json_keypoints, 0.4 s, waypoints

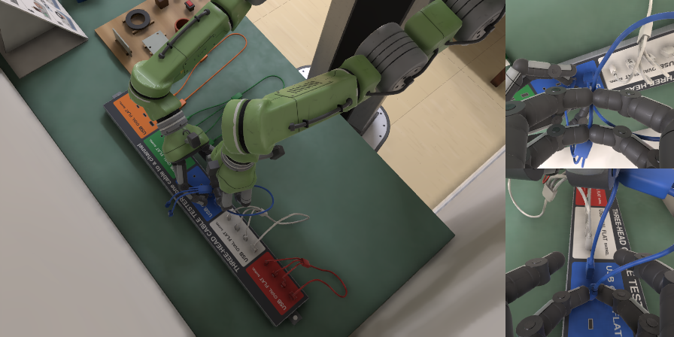R 609 -22 61, 27 82 -51, 96 -25 10, 43, tips 19 -29 144, 18 30 147, -18 11 146, -18 -7 143. L 606 12 138, 12 -9 -99, 57 82 0, 0, tips 18 8 131, 18 -5 132, -18 -7 132, -18 7 132. Base. Camera 829 185 980, -32 -17 -93, -61 79 6
{"right": {"points": [577.7, -120.9, 122.2, 578.9, -14.6, 58.1, 640.0, -30.3, 64.6], "thumb": [18.7, -29.3, 144.0], "index": [18.4, 30.1, 147.5], "middle": [-18.4, 11.0, 145.8], "ring": [-18.4, -6.8, 143.0]}, "left": {"points": [591.5, 22.0, 256.4, 611.8, 19.9, 137.8, 600.5, 3.5, 137.8], "thumb": [18.2, 8.5, 131.2], "index": [18.4, -4.7, 131.5], "middle": [-18.4, -6.9, 131.8], "ring": [-18.4, 6.6, 131.8]}, "base": [0.0, 0.0, 0.000]}

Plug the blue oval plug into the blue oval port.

{"right": {"points": [576.7, -120.3, 117.6, 577.9, -14.0, 53.4, 639.2, -29.8, 59.9], "thumb": [18.7, -29.0, 144.2], "index": [18.4, 30.3, 147.5], "middle": [-18.4, -3.3, 139.4], "ring": [-18.4, 4.6, 137.8]}, "left": {"points": [591.6, 22.1, 256.0, 612.1, 20.1, 137.4, 600.9, 3.5, 137.4], "thumb": [18.2, 1.2, 126.1], "index": [18.4, 6.2, 124.4], "middle": [-18.4, 4.5, 124.4], "ring": [-18.4, -4.5, 124.5]}, "base": [0.0, -0.1, 0.000]}
